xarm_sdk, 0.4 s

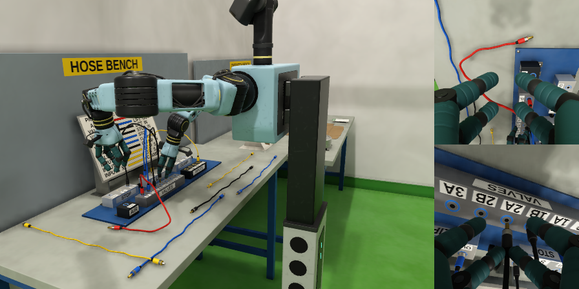R 496 -41 107, 30 11 -95, -34 94 0, 40, tips 19 -28 131, 19 28 131, -19 10 132, -19 -9 132. L 438 299 247, -1 -21 -98, 100 0 -1, 16, tips 19 16 131, 19 -16 131, -19 -17 131, -19 16 132. Base. Camera -305 1080 574, 43 -87 -25, -90 -44 -2
right.set_servo_cartesian([496.2, -40.9, 107.0, -179.8, 18.8, -159.8])
right.set_gripper_position(308)
right.move_thumb(18.6, -28.5, 131.0)
right.move_index(18.6, 28.2, 131.4)
right.move_middle(-18.6, 9.7, 131.8)
right.move_ring(-18.6, -9.2, 131.8)
left.set_servo_cartesian([438.2, 298.6, 247.2, -179.5, 12.0, 90.0])
left.set_gripper_position(122)
left.move_thumb(18.6, 16.2, 131.3)
left.move_index(18.6, -16.1, 131.2)
left.move_middle(-18.6, -16.8, 131.2)
left.move_ring(-18.6, 16.3, 131.6)
base.move(0.0, 0.0, 0.0)

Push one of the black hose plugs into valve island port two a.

right.set_servo_cartesian([494.8, -43.4, 100.9, -179.9, 18.8, -159.8])
right.set_gripper_position(305)
right.move_index(18.6, 27.6, 131.3)
right.move_middle(-18.6, -6.9, 124.7)
right.move_ring(-18.6, 7.4, 123.8)
left.set_servo_cartesian([438.1, 298.5, 247.3, -179.5, 12.0, 90.0])
left.set_gripper_position(125)
left.move_thumb(18.6, 16.1, 131.3)
left.move_index(18.6, -16.1, 131.3)
left.move_middle(-18.6, -17.2, 131.9)
left.move_ring(-18.6, 16.7, 131.6)
base.move(-0.1, 0.1, 0.0)
